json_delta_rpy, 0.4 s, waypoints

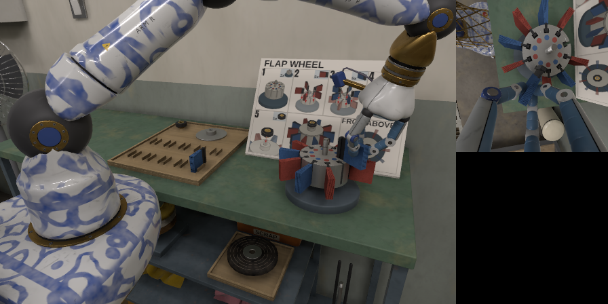R 394 -421 149, 12 28 -95, 84 -55 -5, 6, tips 0 -18 146, 8 4 144, -5 4 146. Base. Camera -208 -443 411, 80 42 -43, 45 -89 -5

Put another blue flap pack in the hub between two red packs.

{"arm": {"position": {"x": -0.6, "y": -0.5, "z": -10.1}, "grip": 0.00, "thumb": {"thumb_x": -0.5, "thumb_y": 15.6, "thumb_z": -7.6}, "index": {"index_x": -5.5, "index_y": -6.9, "index_z": -4.2}, "middle": {"middle_x": 7.8, "middle_y": -14.0, "middle_z": -8.0}}, "base": {"forward": 0.1, "left": 0.0, "turn_left": 0.0}}
